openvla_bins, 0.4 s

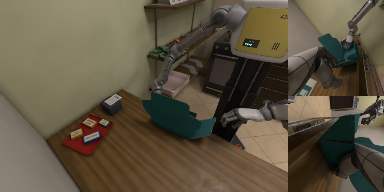R 81 139 946, -48 87 -6, 76 38 -53, 7, tips 17 38 134, 24 62 134, 6 62 135, -11 63 131. L 449 146 726, -34 68 65, 92 37 9, 50, tips 13 -16 134, 25 -82 136, 6 -82 135, -11 -82 132. Base. Camera 1599, -7 -77 -63

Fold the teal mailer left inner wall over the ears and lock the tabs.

128 128 128 128 128 128 0 128 128 128 128 128 128 128 128 128 128 128 128 128 134 133 128 128 128 110 128 126 128 128 127 128 128 127 128 128 128 128 128 128 128
